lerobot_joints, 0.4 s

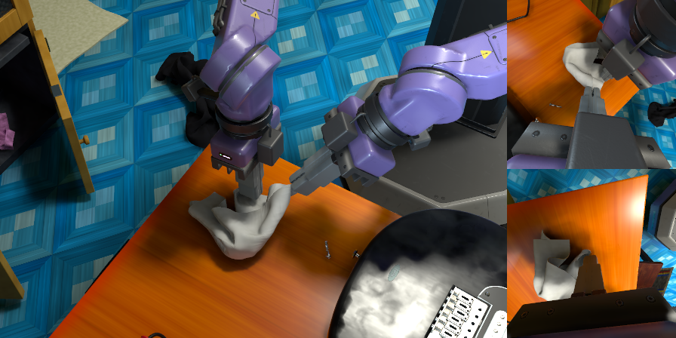R joints 80 11 96 36 57 95 85, 680 -137 740, 5 11 -99, -100 -1 -5, 0. L joints 99 8 59 66 -62 -32 10, 666 -66 787, 42 -49 -76, -76 -64 0, 2. Torso joints 621. Camera 1127 122 1480, -52 -29 -80, -52 86 2
{"right_j1.pos": 79.7, "right_j2.pos": 10.8, "right_j3.pos": 95.9, "right_j4.pos": 35.5, "right_j5.pos": 57.1, "right_j6.pos": 94.5, "right_j7.pos": 84.9, "right_grip.pos": 0, "left_j1.pos": 98.6, "left_j2.pos": 8.2, "left_j3.pos": 59.4, "left_j4.pos": 65.6, "left_j5.pos": -62.1, "left_j6.pos": -31.8, "left_j7.pos": 10.1, "left_grip.pos": 2, "t1.pos": 620.5}

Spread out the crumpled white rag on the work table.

{"right_j1.pos": 79.9, "right_j2.pos": 10.9, "right_j3.pos": 95.8, "right_j4.pos": 35.7, "right_j5.pos": 57.1, "right_j6.pos": 94.8, "right_j7.pos": 84.8, "right_grip.pos": 0, "left_j1.pos": 98.6, "left_j2.pos": 8.3, "left_j3.pos": 59.4, "left_j4.pos": 65.7, "left_j5.pos": -62.1, "left_j6.pos": -31.7, "left_j7.pos": 10.0, "left_grip.pos": 0, "t1.pos": 620.7}
